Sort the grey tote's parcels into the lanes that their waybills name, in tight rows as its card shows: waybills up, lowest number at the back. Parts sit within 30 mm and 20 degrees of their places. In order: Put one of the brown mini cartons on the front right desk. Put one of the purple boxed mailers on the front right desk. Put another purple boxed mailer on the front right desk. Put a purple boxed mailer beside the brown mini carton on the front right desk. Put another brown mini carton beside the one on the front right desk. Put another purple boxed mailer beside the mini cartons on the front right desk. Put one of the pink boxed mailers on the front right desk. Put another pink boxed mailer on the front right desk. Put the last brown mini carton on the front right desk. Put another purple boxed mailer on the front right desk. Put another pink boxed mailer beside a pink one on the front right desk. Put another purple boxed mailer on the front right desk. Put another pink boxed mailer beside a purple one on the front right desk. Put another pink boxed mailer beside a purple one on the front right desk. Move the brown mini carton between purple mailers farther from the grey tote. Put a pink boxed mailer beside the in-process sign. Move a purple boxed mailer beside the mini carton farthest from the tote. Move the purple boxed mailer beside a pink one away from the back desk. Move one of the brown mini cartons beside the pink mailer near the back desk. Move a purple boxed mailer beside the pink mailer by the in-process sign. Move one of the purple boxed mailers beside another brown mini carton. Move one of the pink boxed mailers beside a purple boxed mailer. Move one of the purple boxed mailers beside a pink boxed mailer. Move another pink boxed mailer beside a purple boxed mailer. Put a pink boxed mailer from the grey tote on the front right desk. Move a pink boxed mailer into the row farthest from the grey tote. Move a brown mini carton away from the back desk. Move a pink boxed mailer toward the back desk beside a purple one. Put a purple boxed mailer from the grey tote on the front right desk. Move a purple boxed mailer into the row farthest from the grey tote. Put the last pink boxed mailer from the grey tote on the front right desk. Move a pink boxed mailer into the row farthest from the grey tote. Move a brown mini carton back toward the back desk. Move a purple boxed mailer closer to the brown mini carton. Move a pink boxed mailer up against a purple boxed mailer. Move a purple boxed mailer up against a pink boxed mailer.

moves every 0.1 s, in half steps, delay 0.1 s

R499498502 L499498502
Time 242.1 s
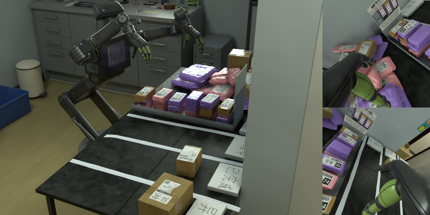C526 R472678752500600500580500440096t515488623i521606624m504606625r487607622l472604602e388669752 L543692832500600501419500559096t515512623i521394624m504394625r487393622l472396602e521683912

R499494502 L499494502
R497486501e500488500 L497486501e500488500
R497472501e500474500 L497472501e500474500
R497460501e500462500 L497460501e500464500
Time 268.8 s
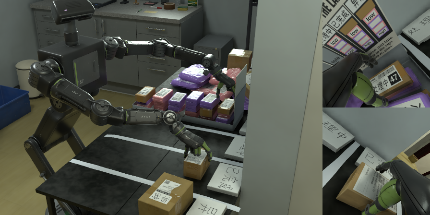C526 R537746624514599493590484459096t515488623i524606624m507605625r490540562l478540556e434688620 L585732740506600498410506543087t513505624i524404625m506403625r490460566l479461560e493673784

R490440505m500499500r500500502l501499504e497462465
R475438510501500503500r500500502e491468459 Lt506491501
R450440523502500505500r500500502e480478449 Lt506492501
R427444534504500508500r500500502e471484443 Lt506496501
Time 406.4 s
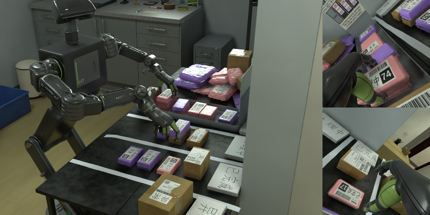C526 R503722622507600497590493456084t514497625i523597625m507596625r490540566l479539559e414667588 L504744778506600497412507548068t515497624i524413625m506414626r490460566l479461559e414675819

Lt500485500i499507500m500505499r500500499l500500499
Lt501471497i499513499m500510498r500500497l500500497
Lt502463495i499517499m500516497l501500497
Lt502465495i499518499r500500497
Lt503465494i498519498m499518497r500500497l501499498
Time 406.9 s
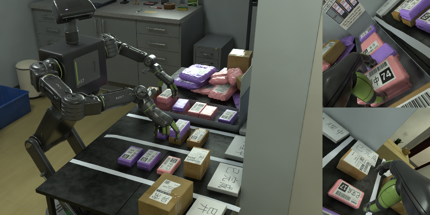C526 R503722622507600497590493456084t514497625i523597625m507596625r490540566l479539559e414667588 L504744778506600497412507548064t515493624i524414625m507414625r490460563l479461557e414675819

Ll501500498
L498486499r500500497l500500498
L498466499i499519498m500517497r500500497l500500498e502466507
L498444499e507438511
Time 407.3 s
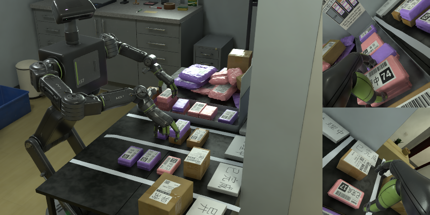C526 R503722622507600497590493456084t514497625i523597625m507596625r490540566l479539559e414667588 L504742778506600497412507547064t515493625i523414625m506414625r490460560l479461554e414672820

L499426497r500499497l500499498e503430510
L499422497e497448503
L499428497e489468501
L498448499t502464494r499499499l500499499
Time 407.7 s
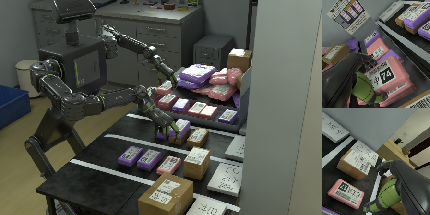C526 R503721621507600497590493456084t514497625i523597625m507596625r490540566l479539559e414667588 L504726778506600497412507547064t515493625i524415625m506414625r490459557l479459552e413660821

L498476499
hold
Lr500498499
hold
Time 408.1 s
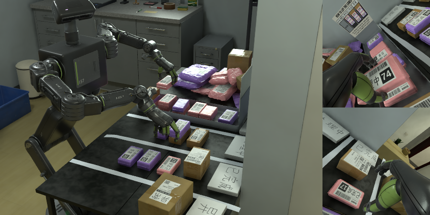C526 R503722622507600496590493456084t514497625i523597625m507596625r490540566l479539559e414667588 L504723778506600497412506548064t515493625i524415625m506414625r490458556l478459551e413659820

B497501501
B488503505
B475507509
L492496506499500497500 B462511514
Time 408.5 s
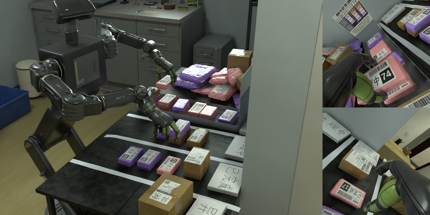C526 R500722628506600497591493458084t514497625i523597625m507596625r490540566l479539559e413667592 L499723785505600498411506546064t515493625i524415625m506414625r490457556l478459551e407659825

B451513517
B444515520
B442516521
B443515521
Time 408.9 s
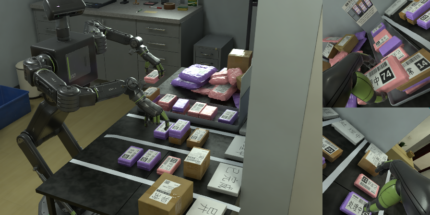C526 R486721655507600497593492464084t514497625i523597625m507596625r490540566l479539559e403667611 L475723811507600497409507540064t515493625i524415625m506414625r490457556l478459551e384660843

B447514519
B455512516
B465510512
B477506508
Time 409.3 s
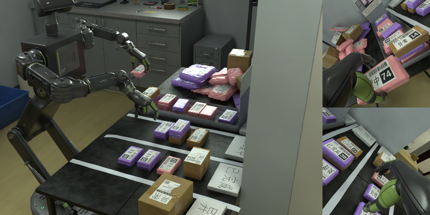C526 R476721672507600497594492468084t514497625i523597625m507596625r490540566l479539559e394667627 L459723828507600497407508537064t515493625i524415625m506414625r490457556l478459551e364660858

hold
hold
hold
hold
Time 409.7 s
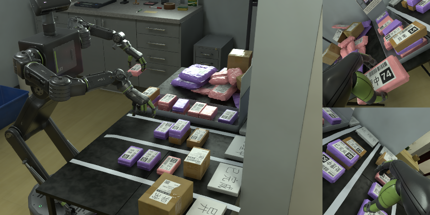C526 R476722673507600498594493468084t514497625i523597625m507596625r490540566l479539559e392667629 L458723829507600498407507536064t515493625i524415625m506414625r490457556l478459551e362660860

hold
hold
hold
hold
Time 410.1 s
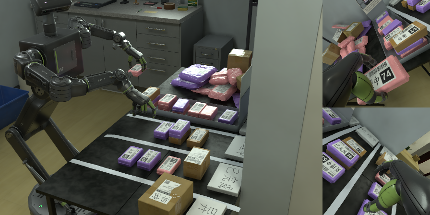C526 R475721674507600497594492468084t514497625i523597625m507596625r490540566l479539559e393667629 L457723830507600497407507536064t515493625i524415625m506414625r490457556l478459551e361660860

hold
R490498480500502500500 L508496471
R478496461500506500500 L516494442
R467496442500508500500 L522492417500502500500e557516513
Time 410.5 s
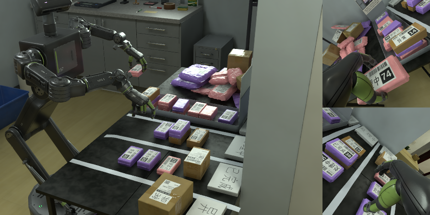C526 R474721670507600497594492466084t514497625i523597625m507596625r490540566l479539559e390667627 L459723824507600497407507536064t515493625i524415625m506414625r490457556l478459551e365660861

R462496432502510501500 L527490404e571528514
R460498427502510501500 L531490399500502500500e588524514
R461500429500510500500 L530492396500502500500e603520508
R466502440500508500500 L530492396e614512501
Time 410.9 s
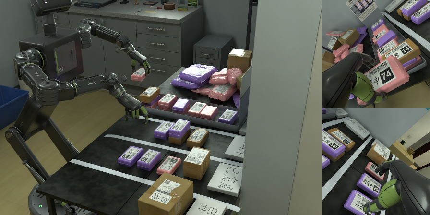C526 R466721655507600497591493459084t514497625i523597625m507596625r490540566l479539559e379666618 L466721803506600498408507538064t515493625i524415625m506414625r490457556l478459551e384665863

R473502455500506500500 L530490396498502499500e624502490
R484500473 L528490395e630494479
L523492396500502500500
R498498499 L515494395
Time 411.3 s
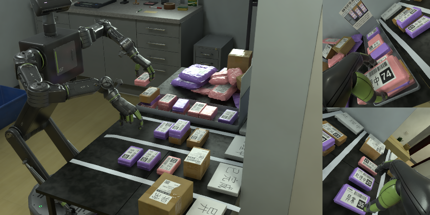C526 R462722648507600497590493457084t514497625i523597625m507596625r490540566l479539559e374666616 L472720781506600498408507539064t515493625i524415625m506414625r490457556l478459551e412663859

L508498393498502499500
L499498392
L493502392500502500500
L492510394500504500500
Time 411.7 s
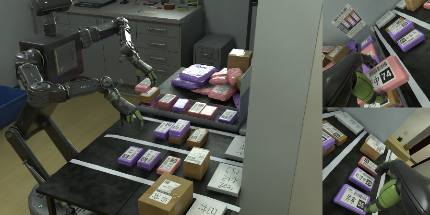C526 R462722649506600497590493457084t514497625i523597625m507596625r490540566l479539559e374666616 L473721758506600498409507540064t515493625i524415625m506414625r490457556l478459551e439657844

L493522398e594488395
L492540406e580504392
L493558415e566520400
L494572426498502499500e547534406
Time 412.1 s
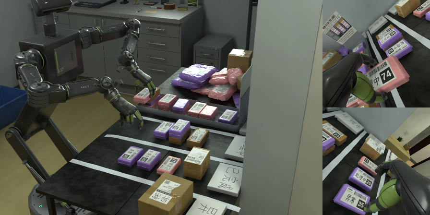C526 R462722648506600497590493457084t514497625i523597625m507596625r490540566l479539559e374666616 L473730737506600498409506541064t515493625i524415625m506414625r490457556l478459551e457658822

L494578432
L494582437500502500500
L496576439
L495566447e511544432
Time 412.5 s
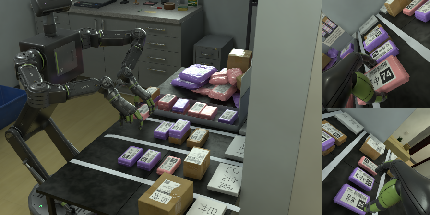C526 R462722648506600497590493457084t514497625i523597625m507596625r490540566l479539559e374666615 L472747723506600498410506543064t515493625i524415625m506414625r490457556l478459551e463668803

L495552458499502497500e506532447
L497528478
L498510495t501465494
L499498502500500500500
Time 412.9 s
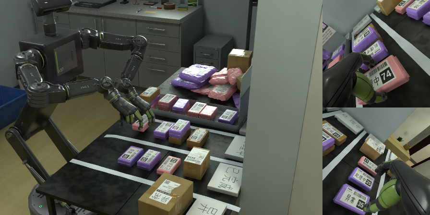C526 R462722648506600497590493457084t514497625i523597625m507596625r490540566l479539559e374666616 L471755717507600497410507543064t515493625i524415625m506414625r490457556l478459551e464673796

hold
hold
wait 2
L497498503
R499496504
